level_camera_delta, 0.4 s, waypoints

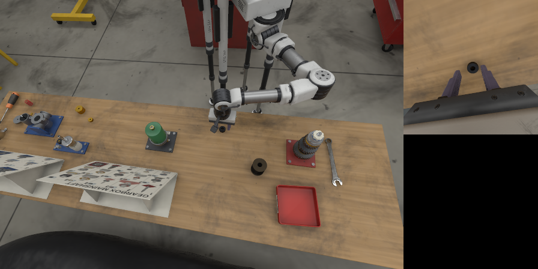R 10 863 435, 0 100 0, -98 0 20, 46. Base. Camera 1715, -9 90 42, 99 10 0

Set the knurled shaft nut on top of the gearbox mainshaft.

R498510498
